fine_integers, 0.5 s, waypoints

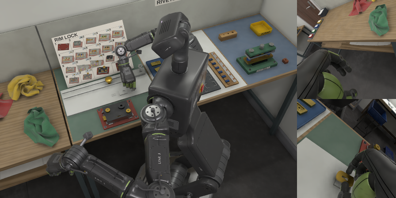R 359 -204 852, 1 0 -100, -70 71 -1, 8, tips 18 30 106, 18 63 108, 6 44 65, -10 40 59, -21 40 53. L 300 484 1101, 0 -1 -100, -100 0 0, 36, tips 15 -21 125, 24 -72 126, 6 -72 126, -10 -40 66, -22 -39 60. Base. Camera -233 861 2169, 27 -59 -76, -92 -39 -2
35933,-20414,85174,-11949,29002,-79,834,1751,2984,10643,1782,6263,10791,641,4373,6541,-965,4049,5860,-2110,4027,5300,29990,48424,110088,22176,-22209,115,3641,1549,-2072,12481,2420,-7199,12554,611,-7226,12553,-980,-4022,6588,-2154,-3930,5958,0,0,0

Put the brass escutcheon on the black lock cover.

35839,-19739,86918,-11944,29022,-67,0,1735,3217,10469,1876,5762,10575,640,4455,6457,-1061,4207,5708,-2063,4027,5288,29997,48418,110087,22185,-22217,117,3647,1550,-2071,12481,2419,-7212,12557,613,-7215,12552,-983,-4026,6542,-2137,-3932,5928,3,0,-1
